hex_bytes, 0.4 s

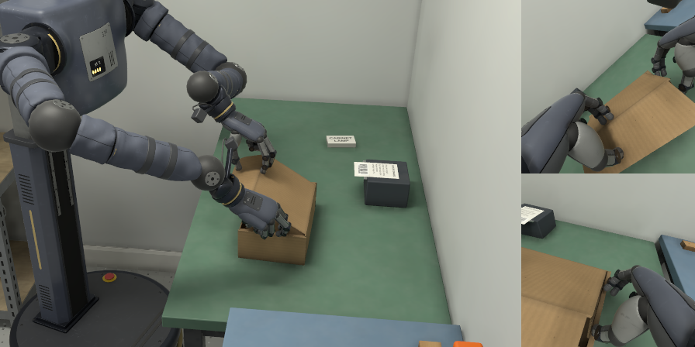R 24 883 1276, 8 91 41, 96 3 -27, 56, tips 15 11 125, 24 82 125, 6 82 125, -10 41 66, -21 39 59. L -8 820 1435, 8 100 -2, -97 8 21, 46, tips 15 -16 125, 23 -77 126, 6 -77 126, -10 -40 66, -22 -39 60. Base. Camera 1785, 1 50 86, 100 -2 0

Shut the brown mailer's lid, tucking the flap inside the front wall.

79B8008E28078098046C28008008008008008008008008008008008008008008008017FD802800800800854800800800800800800800800800800800800800800800800800800
